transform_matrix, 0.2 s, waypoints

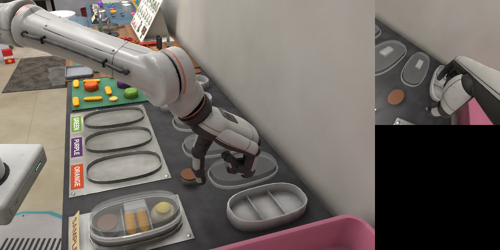R 756 -164 91, -1 0 -100, 97 23 -1, 55, tips 21 14 177, 22 118 178, 9 62 105, -14 57 94, -30 56 85. Base. Camera 666 -704 563, 1 84 -54, 100 -1 1
matrix: -0.234 0.972 -0.013 0.756 0.972 0.234 0.002 -0.164 0.005 -0.013 -1.000 0.091; gripper: 0.055; thumb: 0.021 0.014 0.177; index: 0.022 0.118 0.178; middle: 0.009 0.062 0.105; ring: -0.014 0.057 0.094; little: -0.030 0.056 0.085
base: 0.000 0.000 0.000

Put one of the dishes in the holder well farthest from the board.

matrix: -0.276 0.961 0.005 0.805 0.961 0.276 0.003 -0.172 0.002 0.005 -1.000 0.083; gripper: 0.056; thumb: 0.022 0.013 0.176; index: 0.022 0.119 0.178; middle: 0.009 0.062 0.106; ring: -0.014 0.058 0.094; little: -0.029 0.055 0.084
